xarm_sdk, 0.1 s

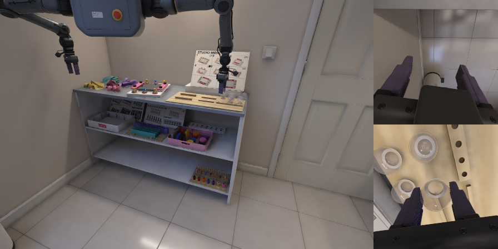R 134 -652 902, 0 0 -100, -87 49 0, 46. L 301 450 991, 0 0 -100, -53 -85 0, 76. Base. Camera -1108 -375 1239, 90 -2 -44, -2 -100 1
right.set_servo_cartesian([134.3, -651.8, 901.7, 180.0, -0.2, -119.5])
right.set_gripper_position(418)
left.set_servo_cartesian([301.0, 450.1, 991.5, -179.9, -0.1, -32.2])
left.set_gripper_position(691)
base.move(0.0, 0.0, 0.0)

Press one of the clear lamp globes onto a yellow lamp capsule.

right.set_servo_cartesian([145.2, -636.9, 935.5, 179.8, -0.1, -119.5])
right.set_gripper_position(327)
left.set_servo_cartesian([300.9, 450.1, 991.5, -179.9, 0.0, -32.2])
base.move(0.2, 0.1, 0.0)
